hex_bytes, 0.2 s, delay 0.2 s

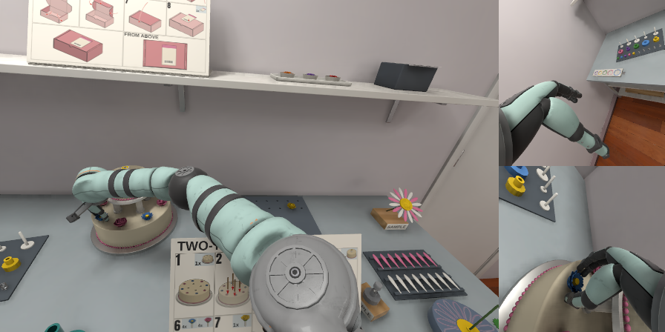R -439 508 521, 11 98 18, -84 0 54, 40, tips 12 14 104, 20 67 105, 6 66 106. L -484 107 -274, 0 100 0, 91 0 -41, 81, tips 13 10 103, 18 -89 104, 3 -90 105. Base. Head -66 27. Camera 613, 4 48 88, 100 -8 0

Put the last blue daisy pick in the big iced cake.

7E37FD7A1800800800637800800800800800800800800800800800800800800800000800800800800800800800800800800800800800800
